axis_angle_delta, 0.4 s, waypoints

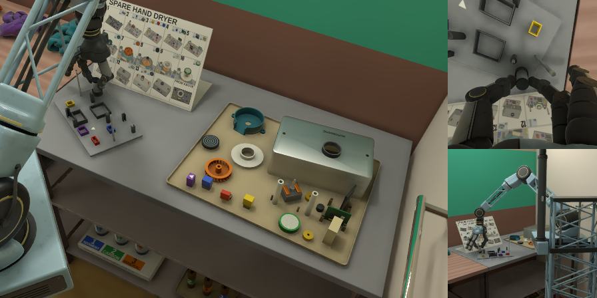R 404 626 917, -3 3 -100, -49 87 4, 21, tips 0 -23 175, 30 98 176, 0 21 178, -30 98 176. Base. Camera 196 -561 1823, 37 59 -72, 89 -44 9

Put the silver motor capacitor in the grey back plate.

position: 0.1 -0.1 -0.4; gripper: 0.6; thumb: 0.0 0.7 -0.3; index: 0.0 0.0 0.0; middle: 0.0 -1.1 -0.5; ring: 0.0 0.0 0.0
base: -0.1 0.0 0.0
